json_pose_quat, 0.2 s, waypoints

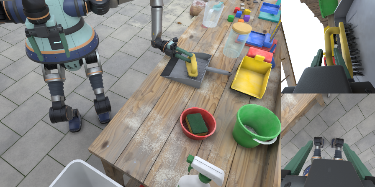R 410 30 299, 0 0 -100, 0 -100 0, 80. L 289 648 79, 84 54 4, 1 7 -100, 28. Camera 1026 183 731, -64 17 -75, 25 97 1
{"right": {"position": [0.410, 0.030, 0.299], "rotation": [0.000, -1.000, 0.000, 0.000], "gripper": 0.080}, "left": {"position": [0.289, 0.648, 0.079], "rotation": [0.643, -0.597, 0.348, -0.329], "gripper": 0.028}}

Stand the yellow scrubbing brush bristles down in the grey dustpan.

{"left": {"position": [0.266, 0.633, 0.086]}}
